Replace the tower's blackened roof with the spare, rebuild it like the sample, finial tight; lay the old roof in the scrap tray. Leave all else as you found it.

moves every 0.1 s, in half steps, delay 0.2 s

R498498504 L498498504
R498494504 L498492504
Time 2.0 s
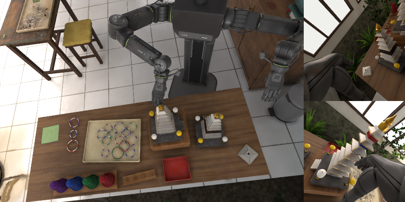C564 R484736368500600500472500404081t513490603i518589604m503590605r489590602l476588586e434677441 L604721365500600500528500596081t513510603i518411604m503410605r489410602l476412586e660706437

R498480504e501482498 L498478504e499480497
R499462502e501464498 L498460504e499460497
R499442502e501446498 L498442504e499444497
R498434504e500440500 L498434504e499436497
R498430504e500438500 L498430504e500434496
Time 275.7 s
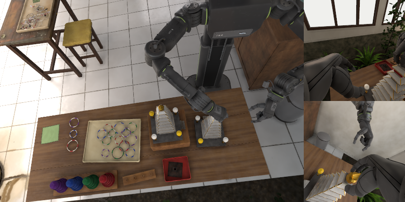C564 R549733341498600500598502482032t513517605i520561605m506562605r492534556l482533550e480681400 L590736340436577498497500600028t512489604i512433605m505464562r492466555l482467550e681709406

R504500506500420500500t499502500m500497500e583468463
R501498503500444500500t500505499i499496499m500497499r500500499e570456473
Rt501510498i499495499m499496498r500500498l500500498
R500496500497488501500t501514496i499494498m499494497r500500497
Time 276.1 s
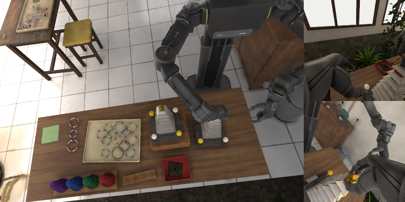C564 R549733341500600501590499543022t513521605i520556605m506556606r492534556l482533550e491683393 L590736340436577498497500600028t512489604i512433605m505464562r492466555l482467550e681709407

R499498502l501500498
Rt500514496i499494498m500495498r500500498l501500498
Rr500500498
R501498503500522500500t500512497r500500498l500500498
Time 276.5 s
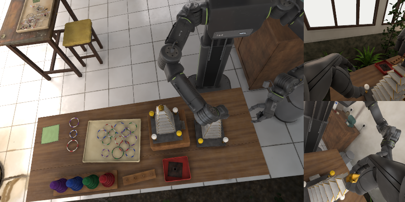C564 R549733341500600500586500551018t514523604i520554605m505554604r492534553l482533548e496678391 L590736340436577498497500600028t512489604i512433605m505464562r492466555l482467550e681709407

R499498502500564500500r500500498l500500498e454480523
R499498502500606500500e420478545
R498498504500634500500m500495499r499500498l500501498
R498498504498644499500
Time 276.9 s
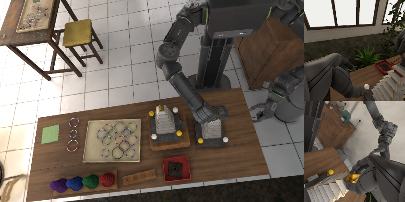C564 R549733341500600500594500535018t513523604i520554605m505554604r492533550l483533545e494677392 L590736340436577498497500600028t512489604i512433605m505464562r492466555l482467550e681709407

R499498502499642497500
R502498501497634497500i499492499r500501499l500501499e505392537
R502498501497616497500
R501498503499600497500e576376517
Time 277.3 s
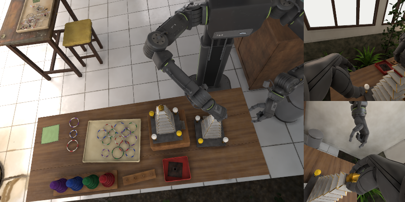C564 R549733341498600500591502460018t513524604i520554605m505555605r491533549l482534544e482669401 L590736340436577498497500600028t512489604i512433605m505464562r492466555l482467550e681709407

R498498504501588498500e570410510
R497500505501594498500t500511497i499495498m500496498r500501499l500501500e540462499
R498500504500612500500t500509498i499496498m500497499e512514484
R497498501496630498500t501506498m500497499r500501499e502552466
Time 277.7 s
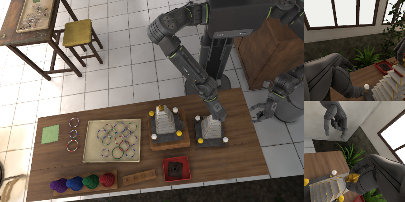C564 R549733341499600500561501420018t513523604i520553606m505554605r492534548l482534543e490650405 L590736340436577498497500600028t512489604i512433605m505464562r492466555l482467550e680709406

R496496500496644500500t502508498i499494498m500493498e521568450
R496496500496648500500t503511497i499492498m500492497r500501500
R499498502497650501500e605506454
R498498504499648502500t500512497m500494498e647468468
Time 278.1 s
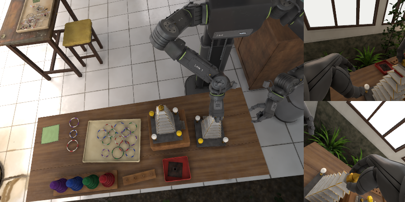C564 R549733341500600501490501401018t513524604i520554605m505555605r492535547l482535543e492654401 L590736340436577498497500600028t512489604i512433605m505464562r492466555l482467550e681709406

R498496504499648502500m500495499r500500499e656468477
R500496504497626501500t500507498i499497499m500498499e630484485
R500496504497582501500t501500500i499500500m500500499r500499500
R498498504497540501500t501499500i500501500m500500499r500500501
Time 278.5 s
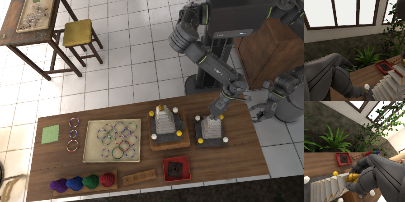C564 R549733341500600501427501432018t513523604i520553605m506554605r492536547l482535543e511653395 L590736340436577498497500600028t512489604i512433605m505464562r492466555l482467550e681709406

R496498505500514500500t501498500i500501500m500501500
R496498505500480500500t501498500i500502500m500501500
R498498504500434500500t500497500i500502500m500503500e465480515
R499498502500390500500t500496500i500506500m500505500r500500501l500498502
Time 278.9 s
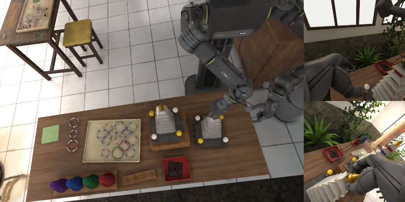C564 R549733341500600500407500463022t513521605i521556605m506556605r492536548l482535543e520653394 L590736340436577498497500600028t512489604i512433605m505464562r492466555l482467550e681709406

R498500504500364500500t499497500i500505500l500499503e386500522
R500500504501354498500r500498505l500498504e344546518
R498498504501350498500e328582520
R497498503498350499500r500500503l500500501
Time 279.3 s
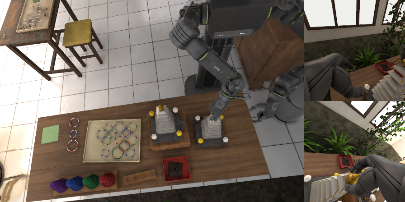C564 R549733341500600501442500419031t513518605i520561605m506561605r492536549l482534545e512649397 L590736340436577498497500600028t512489604i512433605m505464562r492466555l482467550e681709407

R495496502496350498500r500500503l501500501e369580536
R497498503496354498500r500500502l501500501
R499496502497360497500
R499496497497366497500r500500501l500500501e452578509
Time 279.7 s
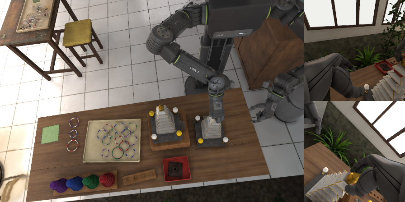C564 R549733341499600502520502402032t513517605i520562605m506561605r492534554l482533548e487660401 L590736340436577498497500600028t512489604i512433605m505464562r492466555l482467550e681709406

R499496497497366497500l500500502
R499498497500362496500
R498498499500356496500
R501496503501356494500t500504500i499496500m500497500e562562447
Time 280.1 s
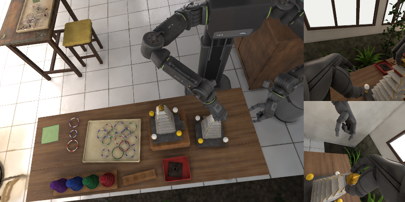C564 R549733341498600501576502435032t513517605i520562605m506561605r492534555l482533549e478672404 L590736340436577498497500600028t512489604i512433605m505464562r492466555l482467550e681709406

R503496503501374494500t500505500i499495500m500496500
R505496504500394496500t500505500i500495500m500496500
R505498504499412497500t500505500i500495500m500496500e579496457
R502498505500426500500t500502500i500498500m500499500e579462466
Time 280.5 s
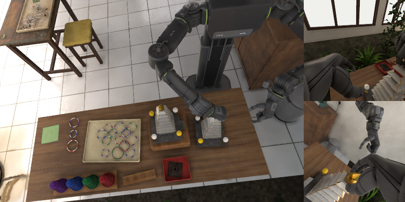C564 R549733341499600500600501506026t513520605i520559605m506559605r492534555l482533550e484683397 L590736340436577498497500600028t512489604i512433605m505464562r492466555l482467550e681709406

R498498504500452500500t500507498i500497499m500498499r500500499l500500499e561454477
R499496502t501512496i499495498m499496498r500500497l500500498
Rt501513496m499495498
Rt500513497i499494499m500494499l501500498
